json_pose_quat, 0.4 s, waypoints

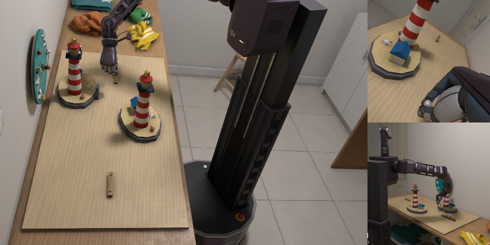R 481 -275 115, -13 7 -99, 45 89 0, 0, tips 12 32 105, 14 46 106, 6 38 54, -8 35 49, -18 35 44. Base. Camera 966 976 1032, -44 -63 -64, -88 45 17
{"arm": {"position": [0.481, -0.275, 0.115], "rotation": [0.069, -0.229, -0.971, -0.017], "gripper": 0.000, "thumb": [0.012, 0.032, 0.105], "index": [0.014, 0.046, 0.106], "middle": [0.006, 0.038, 0.054], "ring": [-0.008, 0.035, 0.049], "little": [-0.018, 0.035, 0.044]}, "base": [0.000, 0.000, 0.000]}

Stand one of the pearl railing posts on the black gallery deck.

{"arm": {"position": [0.516, -0.135, 0.190], "rotation": [0.069, -0.025, -0.997, -0.004], "thumb": [0.013, 0.039, 0.102], "index": [0.015, 0.037, 0.103], "ring": [-0.008, 0.035, 0.048], "little": [-0.018, 0.034, 0.044]}}
